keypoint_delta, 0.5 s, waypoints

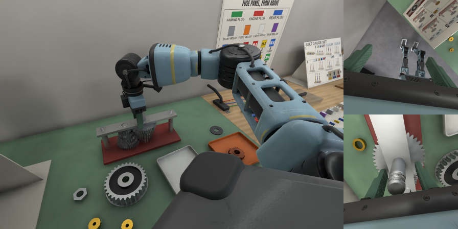R -128 376 484, 0 100 1, 40 1 -91, 57. L -414 95 -107, 0 100 0, 59 0 81, 110. Base. Head -54 36. Camera 493, 0 58 81, 100 0 0

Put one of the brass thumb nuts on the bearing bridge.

R500489500501500500501499500 L500500500 B500500500 E500500
